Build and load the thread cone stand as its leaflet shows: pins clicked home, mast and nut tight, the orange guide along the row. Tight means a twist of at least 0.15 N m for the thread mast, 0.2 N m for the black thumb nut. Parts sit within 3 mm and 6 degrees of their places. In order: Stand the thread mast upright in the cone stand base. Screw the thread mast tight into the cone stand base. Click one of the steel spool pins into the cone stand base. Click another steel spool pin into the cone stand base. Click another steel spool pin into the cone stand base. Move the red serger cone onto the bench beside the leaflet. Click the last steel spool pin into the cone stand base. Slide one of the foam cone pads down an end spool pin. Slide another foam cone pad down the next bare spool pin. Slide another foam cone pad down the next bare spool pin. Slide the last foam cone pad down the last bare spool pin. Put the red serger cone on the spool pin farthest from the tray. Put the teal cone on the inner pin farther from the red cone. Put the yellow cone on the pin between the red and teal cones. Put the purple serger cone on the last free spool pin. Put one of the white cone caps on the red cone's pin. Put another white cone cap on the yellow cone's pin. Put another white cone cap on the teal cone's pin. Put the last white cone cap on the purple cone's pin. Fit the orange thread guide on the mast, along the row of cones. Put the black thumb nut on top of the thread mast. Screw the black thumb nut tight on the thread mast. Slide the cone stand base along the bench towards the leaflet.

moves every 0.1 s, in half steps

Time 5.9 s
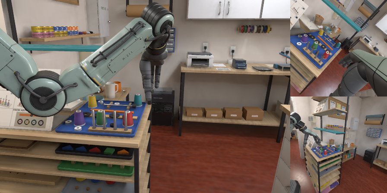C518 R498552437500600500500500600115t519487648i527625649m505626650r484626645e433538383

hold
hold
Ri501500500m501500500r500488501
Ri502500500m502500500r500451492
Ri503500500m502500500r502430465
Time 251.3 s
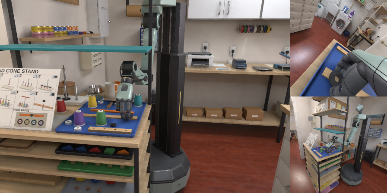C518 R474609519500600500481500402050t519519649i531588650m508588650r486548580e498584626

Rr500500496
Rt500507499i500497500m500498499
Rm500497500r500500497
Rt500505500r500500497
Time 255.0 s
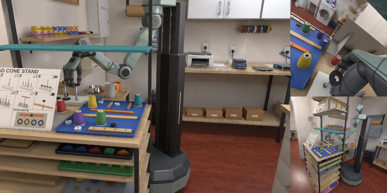C518 R389584583500600499464499407049t519521649i531589650m508589650r486550572e460576642

R502544500
R500554498
R500560498
R500558498
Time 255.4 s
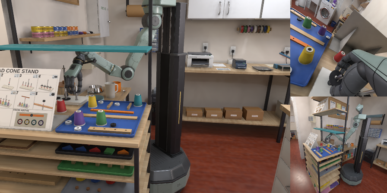C518 R389596583500600499464499407049t519521649i531589650m508589650r486550572e464579644

R502548500
R500534500
R500524500
R500518500t500504499i500498499m500498499
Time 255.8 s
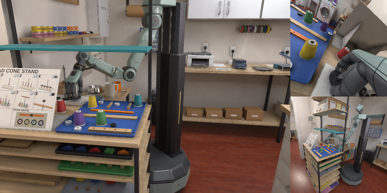C518 R389605583500600499464499407049t519521649i531589650m508589650r486550572e467581645

R500510500t500501500i500499500m500499500
Rt500499500i500501500m500501500
hold
Ri500502500m500501500
Rt500499500i500502500m500501500
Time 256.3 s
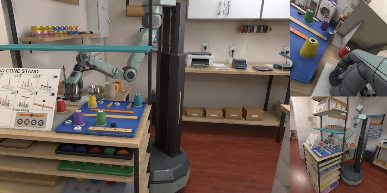C518 R389606583500600499464499407051t519520649i531590650m508590650r486550572e468581645

Rt500497500i500504500m500503500
Rt500494500i500509500m500507500r500499502
Rt500496500i500509500r500499505
Rr500499506
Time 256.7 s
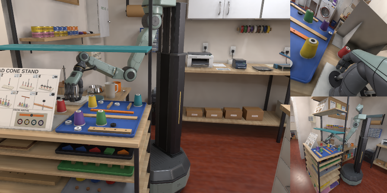C518 R389606583500600499464499407064t519515649i531599650m508596650r486549575e468581645

Rr500499505
Rt500501500
Ri500498500r500500502
Ri500497500r500500501
hold
Ri500498500
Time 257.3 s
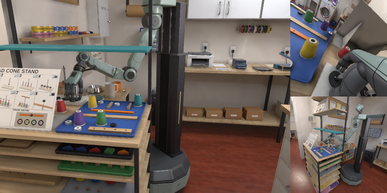C518 R389606582500600499464499407063t519516649i531598650m508597650r486548579e468581645

R500490500
R502480500t500501500i500498500m500498500
R500484500t500505500i500495500m500495500
R500494500502500500500t500508500i500492500m500492500
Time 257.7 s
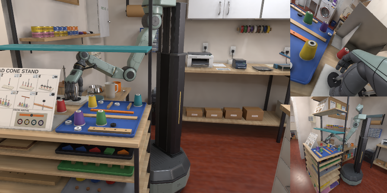C518 R389603582500600499464499407059t519517649i531595650m508595650r486548580e467581645

Rt500510500i500490500m500490500
Rt500511500i500490500m500489500
Rt500502500i500499500m500499500
Rt501504499i500497499m500498499r500500499
Rt500501500i500498500m500498500r500500501
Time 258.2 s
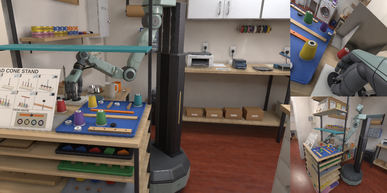C518 R389603583500600500464500407038t519528649i531585650m508585650r486548579e467581645

Rt500504500i500495500m500495500
Rt500504500m500496500r500500501
Ri500499500m500499500r500500499
Rt500505499i499498500m500498500r500500497
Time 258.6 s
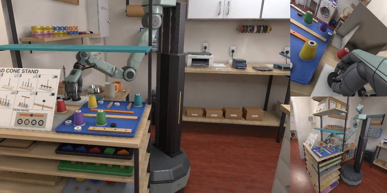C518 R389603582500600500464500407030t520532649i531581650m508580650r486548580e467581645

Rt500501500i499500500m500500501r500500499
Rt500503499i500498499m500498499r500500499
Rt500499500i501499500m500499500r500500502
Rm500499500
Rm500501501r500500501
hold
R500506500
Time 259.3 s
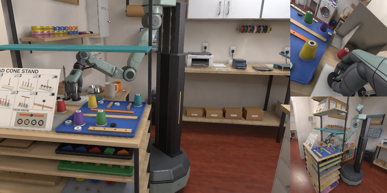C518 R389603582500600500464500407026t520534648i531579650m508579650r486548580e467581645

R500512500
R500512502
R502508504
R502508506t500499501
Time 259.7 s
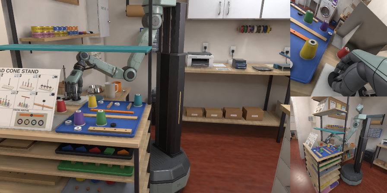C518 R389604583499600500464500407026t519534648i531579650m508580650r486548580e467581645

R504510506i499500500
R505508508m500499499
R503504508t500498500i500501500m500501499
R502500504t500495500i500505500m500505500
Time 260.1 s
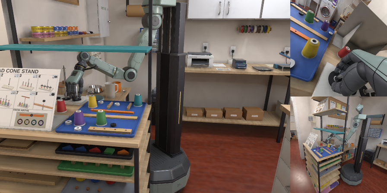C518 R390605584500600500464499407030t519532649i531581650m508580649r486548580e468582646

R500496500t500494500i500507500m500506501
R498488496m500505500
R498484496t500500499i500499500m500500499
R498490498t500498500i500501500m500502500
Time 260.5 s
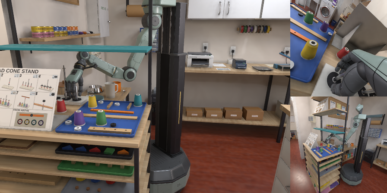C518 R390603584500600500464500407039t519527649i531587650m508585650r486548580e468581645

Rt500494500i500504500m500506500
R500500500t500492500i500507500m500508500
hold
hold
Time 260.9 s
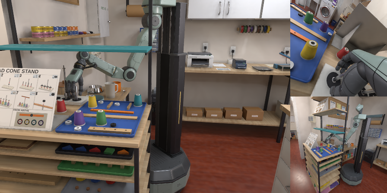C518 R390602584500600500464500407054t519520649i531592650m508593649r486548580e467581645

hold
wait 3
R500480500
R502458498498502500500
R506442496496506498500
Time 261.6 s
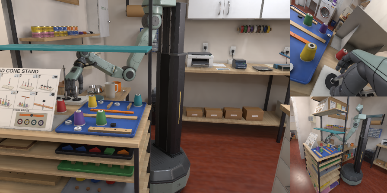C518 R390598583500600499463499407054t519520649i531592650m508593649r486548580e466580645

R511436493492510495500
R519452486485516489500
R525478482481522486500
R522492478479524486500
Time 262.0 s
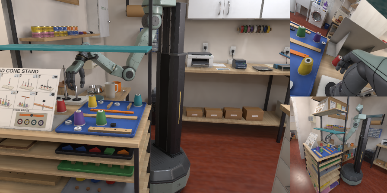C518 R394588580506599489452493412054t519520649i531592650m508593649r486548580e466581645

R516496477479526486500
R510496475479526486500
R500496472479526486500
R491496465481526484500
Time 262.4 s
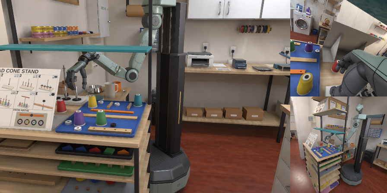C518 R396586574513595471434486426054t519520649i531592650m508593649r486548580e471583646

R482498457481526484500
R472500446483526483500
R461500439485526483500
R453506438484526481500
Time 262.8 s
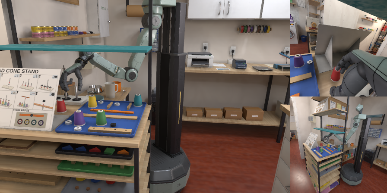C518 R392586563518589457421487440054t519520649i531592650m508593649r486548580e469581643

R447512442486524477500
R448518450486522477500
R450522458488518479500
R466528473491512487500
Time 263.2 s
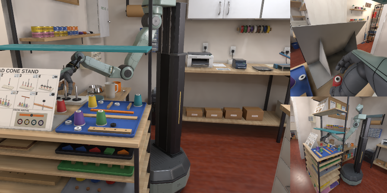C518 R379589549526579444410499457054t519520649i531592650m508593649r486548580e461576637

R483530487496508494500
R494520496
R500506500
hold
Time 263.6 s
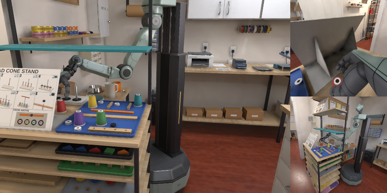C518 R377593547526577442408501460054t519520649i531592650m508593649r486548580e461575637

hold
R500518500
R500534500
R502538500
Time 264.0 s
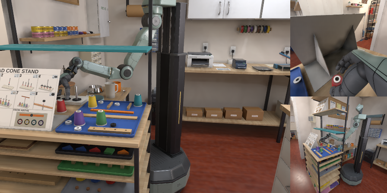C518 R377597547526577442408500460054t519520649i531592650m508593649r486548580e462576637

R502534502
R502522502
hold
hold
